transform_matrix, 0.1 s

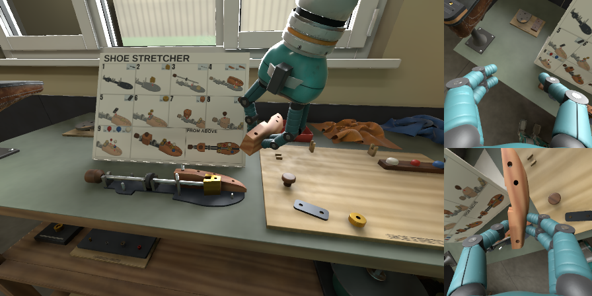R 481 -120 131, 41 12 -90, -65 -65 -38, 23, tips 0 -20 145, 12 21 147, -12 18 147. L 507 349 259, 60 16 -79, 26 -97 0, 69, tips 0 44 145, 12 -43 147, -12 -43 147. Base. Head -7 28. Camera 197 -11 252, 88 -11 -46, -12 -99 0
right matrix: 0.636 -0.652 0.412 0.481 -0.747 -0.655 0.117 -0.120 0.194 -0.382 -0.904 0.131; gripper: 0.023; thumb: 0.000 -0.020 0.145; index: 0.012 0.021 0.147; middle: -0.012 0.018 0.147
left matrix: 0.759 0.257 0.599 0.507 0.203 -0.966 0.159 0.349 0.619 0.001 -0.785 0.259; gripper: 0.069; thumb: 0.000 0.044 0.145; index: 0.012 -0.043 0.147; middle: -0.012 -0.043 0.147
base: 0.000 0.000 0.000
head: -0.121 0.480

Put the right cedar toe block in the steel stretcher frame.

right matrix: 0.494 -0.802 0.336 0.481 -0.866 -0.486 0.116 -0.092 0.070 -0.349 -0.935 0.130; gripper: 0.008; thumb: 0.000 -0.006 0.140; index: 0.012 0.010 0.143; middle: -0.012 0.007 0.143
left matrix: 0.759 0.257 0.599 0.507 0.203 -0.966 0.158 0.349 0.619 0.002 -0.785 0.259; gripper: 0.070
head: -0.120 0.480
